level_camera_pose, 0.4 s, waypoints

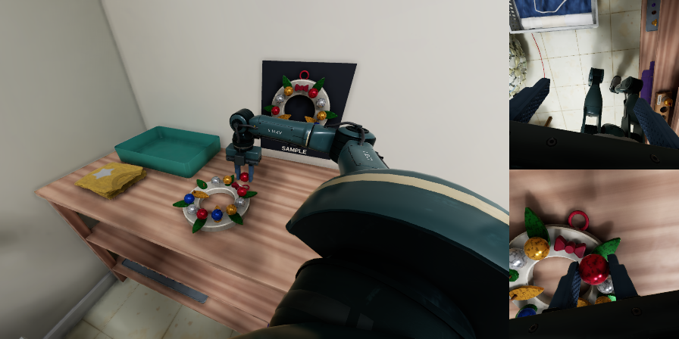R -36 405 529, 0 100 -1, 96 0 -29, 35. L -387 158 -33, 0 100 0, 64 0 77, 110. Base. Head -50 35. Camera 504, 0 57 82, 100 0 0
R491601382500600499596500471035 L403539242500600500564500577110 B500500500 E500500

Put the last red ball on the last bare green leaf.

R456602387500600500595500469027
